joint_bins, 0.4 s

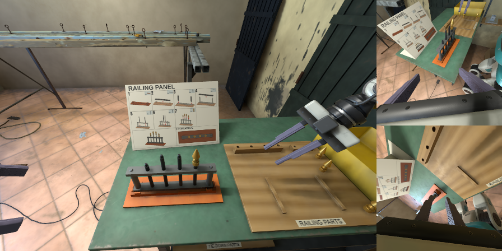R joints 76 72 -71 97 -58 80 -100, 445 -265 184, 1 62 -78, -84 -42 -35, 40. L joints 99 123 -85 130 126 -71 -47, 303 351 231, 43 -56 -71, -80 -61 0, 128. Torso joints 346. Base. Camera 156 -1 527, 78 -1 -63, -1 -100 0

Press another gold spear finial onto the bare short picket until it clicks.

132 137 130 131 88 139 95 80 128 128 128 128 128 128 128 255 128 128 128 128
